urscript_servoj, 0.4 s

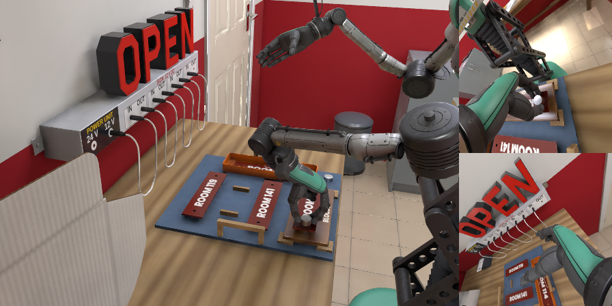R joints 19 23 1 110 48 -70 71, 557 -177 318, 29 87 -39, 86 -42 -31, 96, tips 15 -12 123, 21 106 124, 4 106 125, -13 107 122, -28 104 102. L joints 52 43 -68 74 91 -101 -133, 395 253 63, 1 0 -100, 94 34 1, 21, tips 16 -28 124, 24 -64 125, 6 -64 124, -10 -43 56, -22 -42 50. Torso joints 364. Base. Camera 360 1084 633, 23 -86 -45, -96 -26 2
servoj([0.3321, 0.4015, 0.0166, 1.9252, 0.8335, -1.2133, 1.2463]) # right
rq_move(0) # right
set_thumb([0.015, -0.012, 0.123]) # right
set_index([0.021, 0.106, 0.124]) # right
set_middle([0.004, 0.106, 0.125]) # right
set_ring([-0.013, 0.107, 0.122]) # right
set_little([-0.028, 0.104, 0.102]) # right
servoj([0.9087, 0.7495, -1.1817, 1.2858, 1.5956, -1.7665, -2.3148]) # left
rq_move(200) # left
set_thumb([0.016, -0.028, 0.124]) # left
set_index([0.024, -0.064, 0.125]) # left
set_middle([0.006, -0.064, 0.124]) # left
set_ring([-0.010, -0.043, 0.056]) # left
set_little([-0.022, -0.042, 0.050]) # left
set_torso([0.364])
set_base([0.000, 0.000, 0.0000])

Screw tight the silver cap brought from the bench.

servoj([0.3298, 0.4012, 0.0170, 1.9262, 0.8335, -1.2121, 1.2456]) # right
servoj([0.7383, 0.9301, -1.0244, 1.4272, 1.7670, -1.4217, -1.7857]) # left
rq_move(170) # left
set_thumb([0.015, -0.022, 0.124]) # left
set_index([0.024, -0.069, 0.125]) # left
set_middle([0.006, -0.070, 0.125]) # left
set_ring([-0.010, -0.042, 0.057]) # left
set_little([-0.022, -0.040, 0.052]) # left
